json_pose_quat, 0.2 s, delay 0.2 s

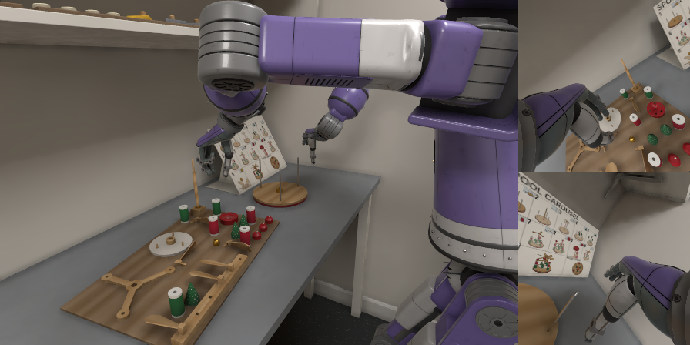R 490 -400 171, 27 -32 -91, 59 -69 42, 96, tips 15 -12 123, 21 106 124, 4 106 125, -13 107 122. L 540 116 242, 0 0 -100, -100 -7 0, 30, tips 15 -24 124, 24 -70 125, 6 -70 125, -10 -40 66. Base. Camera 36 707 501, 50 -80 -33, -85 -52 -4
{"right": {"position": [0.490, -0.400, 0.171], "rotation": [0.202, 0.917, 0.336, 0.072], "gripper": 0.096, "thumb": [0.015, -0.012, 0.123], "index": [0.021, 0.106, 0.124], "middle": [0.004, 0.106, 0.125], "ring": [-0.013, 0.107, 0.122]}, "left": {"position": [0.540, 0.116, 0.242], "rotation": [0.002, -0.730, 0.684, -0.001], "gripper": 0.030, "thumb": [0.015, -0.024, 0.124], "index": [0.024, -0.070, 0.125], "middle": [0.006, -0.070, 0.125], "ring": [-0.010, -0.040, 0.066]}, "base": [0.000, 0.000, 0.000]}

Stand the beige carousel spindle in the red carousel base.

{"right": {"position": [0.490, -0.400, 0.172], "rotation": [0.203, 0.917, 0.336, 0.072]}, "left": {"position": [0.539, 0.117, 0.242], "rotation": [0.002, -0.730, 0.683, -0.001], "gripper": 0.031, "thumb": [0.015, -0.023, 0.124], "index": [0.024, -0.069, 0.125], "middle": [0.006, -0.069, 0.125], "ring": [-0.010, -0.040, 0.067]}, "base": [0.051, -0.066, -0.009]}
